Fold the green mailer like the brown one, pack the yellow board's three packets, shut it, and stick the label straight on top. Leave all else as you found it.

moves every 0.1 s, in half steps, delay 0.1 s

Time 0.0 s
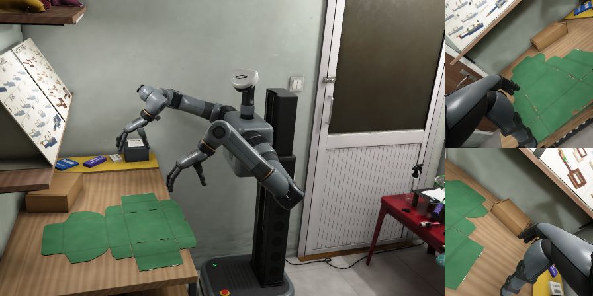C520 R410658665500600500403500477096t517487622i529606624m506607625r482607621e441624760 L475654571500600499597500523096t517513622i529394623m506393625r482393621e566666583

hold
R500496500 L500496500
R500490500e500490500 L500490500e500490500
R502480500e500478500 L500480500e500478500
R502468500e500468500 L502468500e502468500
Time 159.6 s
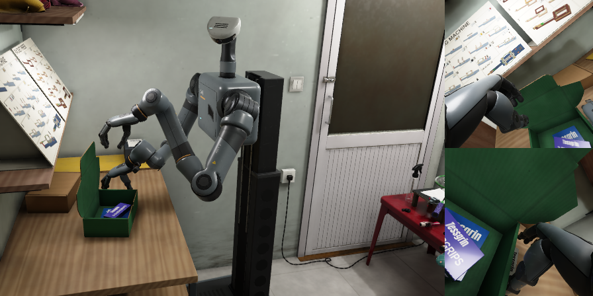C520 R400693630497600509401496510096t517490623i529603625m506604625r482604621e451658710 L407628593475597495594526521028t517476624i526431625m506431625r485431621e493647555

hold
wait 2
R496510504490490499500t500499500i500502500m500501500r500501500 L483496513512508501500
R494518508482480499500 L464492526522518501500
R493524510482482501500r500501500 L456492531526522502500
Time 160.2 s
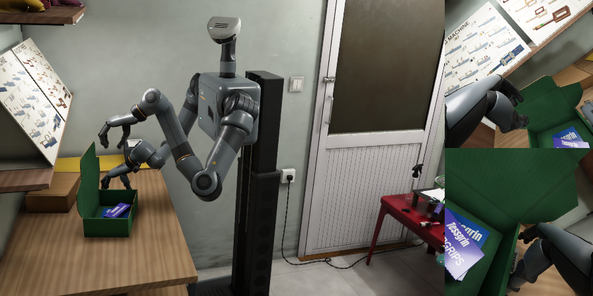C520 R400694630497600506400496507096t517490623i529603624m506604625r482604621e452658712 L405628593475597499595525519028t517476624i526431625m506431625r485431621e492648555

R496530506488490501500t500504501i500498500m500497500r500497500 L456492531528522504500
R498530502494496500500t500506501i500496500m500495500r500495500 L456494530528522504500
R500524500i500496500 L458494526526522504500
R500514500i500499499m500495500r500495500 L458494528528522504500
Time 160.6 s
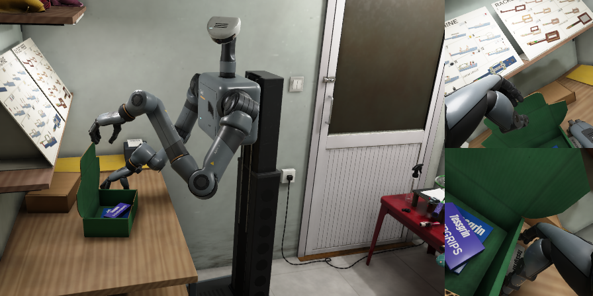C520 R399700631497600497400497498092t517492623i528599626m506602625r482602621e454657719 L396626601475594522597524508028t517476624i526431625m506431625r485431621e489649560

Ri500501498m500495500r500495500 L458494530528522502500
Rt500481493i500503498m500495500r500495500 L460494528524520501500
Rt500477491m500495500r500495500 L469494522520516503500
Rt500478490i500499499m500495500r500495500 L483498513512508503500
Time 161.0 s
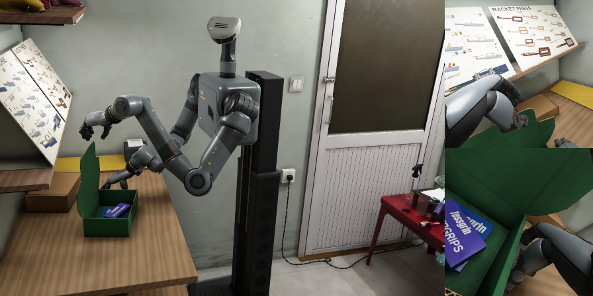C520 R399702631497600497400497498087t517492623i528596626m506596625r483596621e455658719 L387625608479588543597524497028t517476624i526431625m506431625r485431621e485649564

Rt500488494i500496500m500495500r500495500
Ri500495500m500495500r500495500
Rt500498499i500495500m500495500r500495500
Ri500496500m500495500r500495500 L500500500
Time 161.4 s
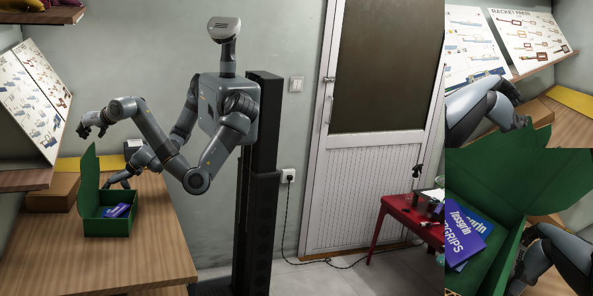C520 R399702631497600497400497498096t517471614i528594625m506591625r484590621e455658719 L385625610480585549596526494028t517476624i526431625m506431625r485431621e484649565

Ri500495500m500495500r500495500
Ri500495500m500495500r500495500
Ri500495500m500495500r500495500
Ri500495500m500495500r500495500
